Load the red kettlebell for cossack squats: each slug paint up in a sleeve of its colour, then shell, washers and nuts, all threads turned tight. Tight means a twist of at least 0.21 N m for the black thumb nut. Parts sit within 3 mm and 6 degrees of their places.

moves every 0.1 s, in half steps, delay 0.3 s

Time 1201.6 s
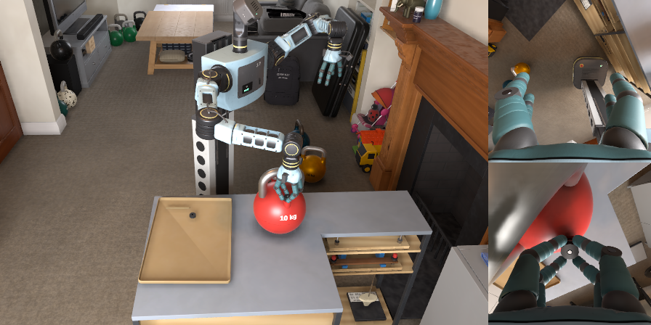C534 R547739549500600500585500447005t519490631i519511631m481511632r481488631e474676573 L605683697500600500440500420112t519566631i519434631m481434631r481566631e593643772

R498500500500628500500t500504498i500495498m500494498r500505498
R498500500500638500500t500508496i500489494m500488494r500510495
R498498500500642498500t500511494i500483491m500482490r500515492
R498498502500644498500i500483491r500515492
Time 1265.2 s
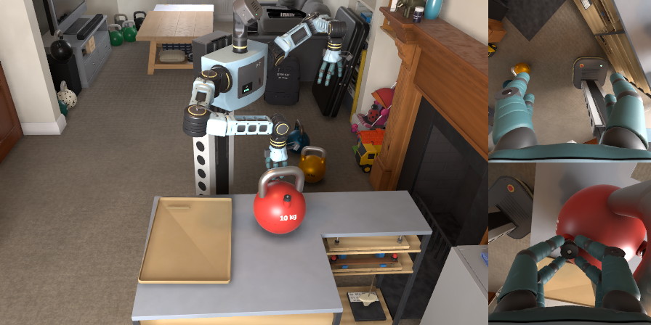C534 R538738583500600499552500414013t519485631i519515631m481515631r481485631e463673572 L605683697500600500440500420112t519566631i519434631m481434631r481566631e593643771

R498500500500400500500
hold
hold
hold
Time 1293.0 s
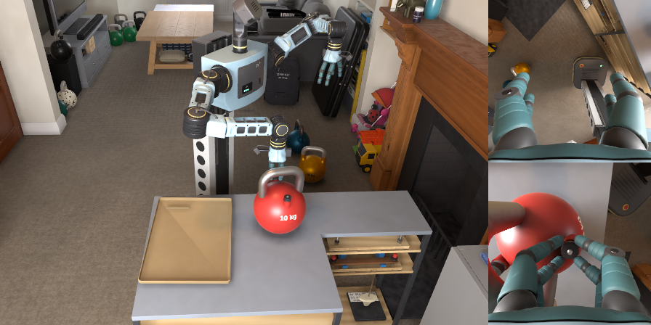C534 R538739583500600500495500600014t518484631i519515631m481515631r481484631e463676573 L605683697500600500440500420112t519566631i519434631m481434631r481566631e593643771

hold
hold
hold
R498500502
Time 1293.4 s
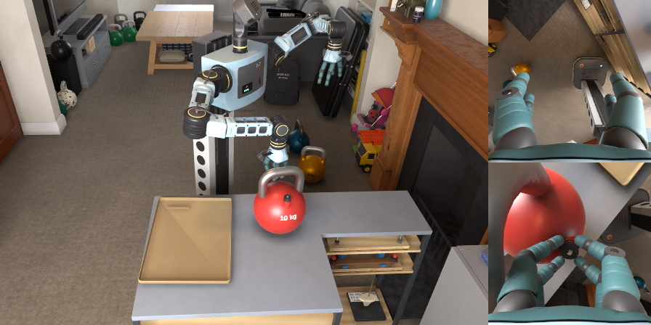C534 R538739583500600500441500581013t518485631i519515631m481515631r481484631e463676573 L605683697500600500440500420112t519566631i519434631m481434631r481566631e593643771

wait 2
Rt500505500i500495500m500496500r500505500
hold
R500500500t500505500i500495500m500496500r500505500
Rt500505500i500495500m500496500r500505500
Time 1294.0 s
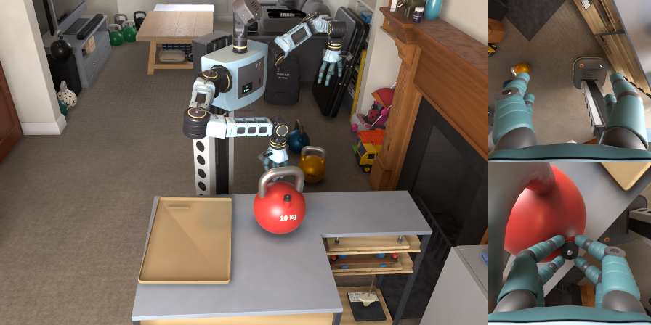C534 R538740583500600500439500579013t518485631i519515631m481515631r481485631e463676573 L605683697500600500440500420112t519566631i519434631m481434631r481566631e593643771

Rt500506500i500495500m500496500r500505500
R498500502i500495500m500496500r500505500
Ri500500499m500495500r500505500
Ri500498499m500497500r500501499
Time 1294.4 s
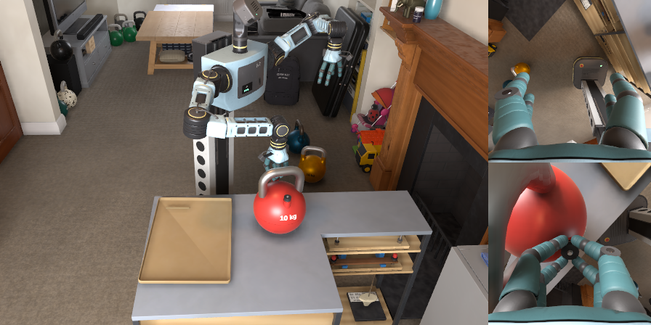C534 R538740583500600500439500579002t518491632i519509631m481510631r481490631e463676573 L605683697500600500440500420112t519566631i519434631m481434631r481566631e593643771

Rt500511494i500484492m500486493r500515492
Rt500520488i500471483m500474483r500527482
Rt500523485i500466477m500469477r500532477
Rt500519489i500471481m500474483r500528482
Rt499518489i500469478m500472480r500531478
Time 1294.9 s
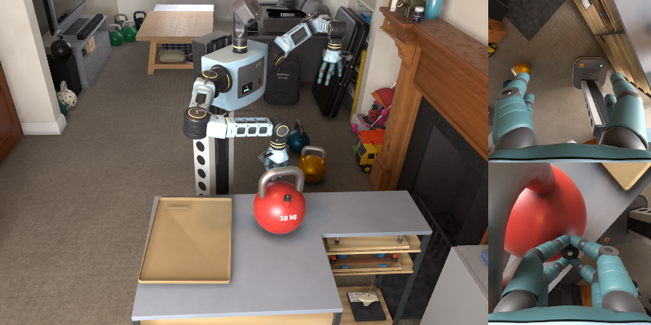C534 R538740583500600500439500580000t519495631i519507631m481506631r481494631e463676573 L605683697500600500440500420112t519566631i519434631m481434631r481566631e593643771

Rt499519487i500466474m500469476r500534474
R498498502498514500500t499515491i500472481m500475483r500527482
R498498502498542500500t499513492i500473483m500477485r500526483e504496499
R498498502500568500500r500525484
R498498502500586498500
R498498502500592498500t499517490i500470479m500475483r500528481
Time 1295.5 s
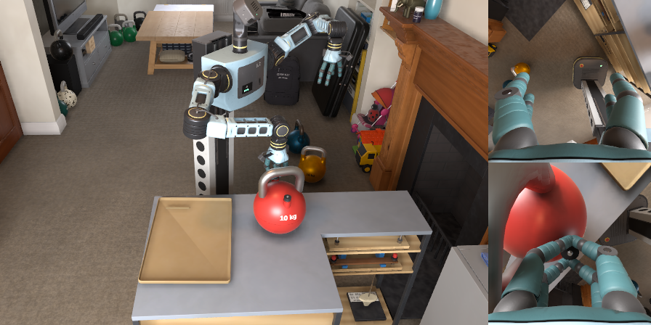C534 R538740583500600500441500580000t519500628i519506631m481503629r481496630e463676573 L605683697500600500440500420112t519566631i519434631m481434631r481566631e593643771

R498498502500594500500t499520488i500467476m500471480r500530478
R500498498500596500500t499522486i500464472m500468476r500533474
R499498496500596500500i500463471
R497500496500580500500t499519487e502498500
